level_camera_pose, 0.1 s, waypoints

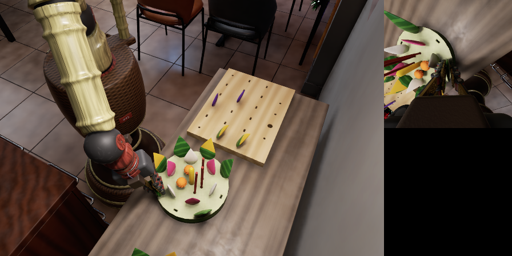R -113 752 348, 28 95 9, -91 30 -28, 11. Base. Camera 1640, -1 80 60, 100 1 0
R472688337528595509409530472011 B500500500

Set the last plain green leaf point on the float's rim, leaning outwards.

R472689337528595509409530472010 B501500500
